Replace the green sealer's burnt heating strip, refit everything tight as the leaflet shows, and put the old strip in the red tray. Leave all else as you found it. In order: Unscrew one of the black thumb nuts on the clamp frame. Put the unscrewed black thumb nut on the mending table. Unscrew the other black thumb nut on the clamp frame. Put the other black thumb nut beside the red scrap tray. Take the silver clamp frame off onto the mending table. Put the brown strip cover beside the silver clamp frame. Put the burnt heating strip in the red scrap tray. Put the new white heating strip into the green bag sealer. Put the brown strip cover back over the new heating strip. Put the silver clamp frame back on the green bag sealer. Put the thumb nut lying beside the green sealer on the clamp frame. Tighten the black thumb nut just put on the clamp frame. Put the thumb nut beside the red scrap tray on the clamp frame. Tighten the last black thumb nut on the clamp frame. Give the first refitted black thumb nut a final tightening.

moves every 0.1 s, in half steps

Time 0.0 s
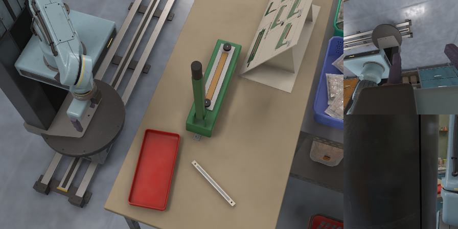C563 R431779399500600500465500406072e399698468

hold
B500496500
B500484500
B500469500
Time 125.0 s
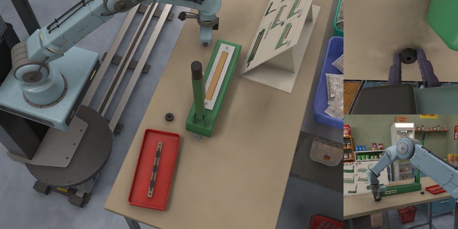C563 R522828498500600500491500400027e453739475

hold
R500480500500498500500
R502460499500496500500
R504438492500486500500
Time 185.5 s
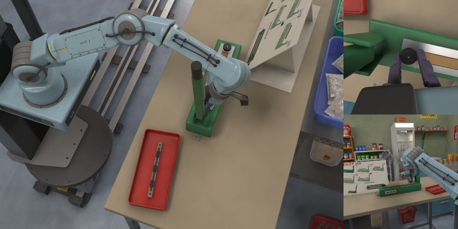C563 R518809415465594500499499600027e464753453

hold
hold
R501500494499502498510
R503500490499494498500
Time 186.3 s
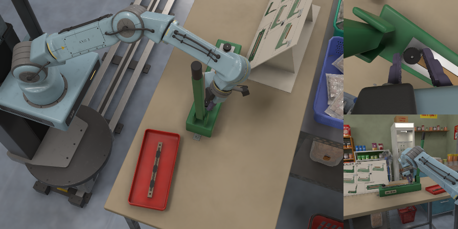C563 R521809414470594484451499587037e462750456

R514498512499390498500
R511498514499390498500
R508498517500392500500
R505498519500390500500
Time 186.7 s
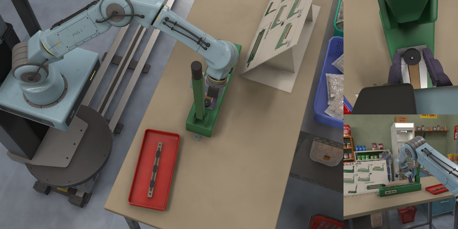C563 R523809417493594467402500521037e454737462

R502498519499390498500
R498498517499390498500
R494498515500394500500
R489498511500400500493
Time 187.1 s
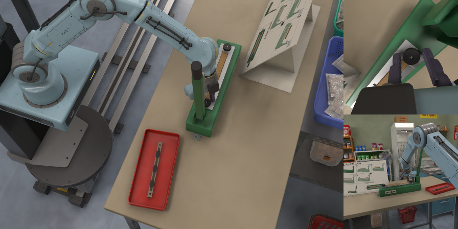C563 R523809420520594473419500441037e443724455

R491498505499438498500
R495498497499486498486
R501502494501542502500e514512522
R504502489501586502500
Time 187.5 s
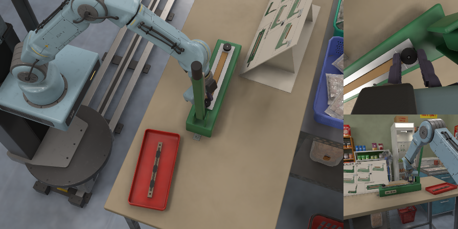C563 R522809420524594476428500430027e440721452

R503502488500606500500
R503502488500610500494
R499502486500612500500
R497502487499614498500
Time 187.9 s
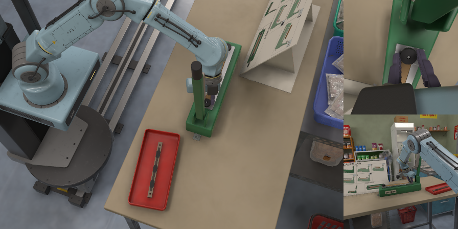C563 R522809418501594466400499493027e451733462

R495502487499612498500
R493502488499610498500
R490502490499610498500
R489502493499612498500
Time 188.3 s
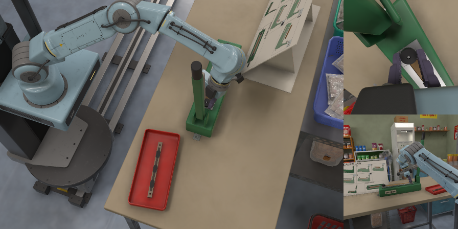C563 R520809415473594479437499577027e460746459

R489502496499612498500
R489502496499606498500
R493502495500568500500
R498502491500522500510
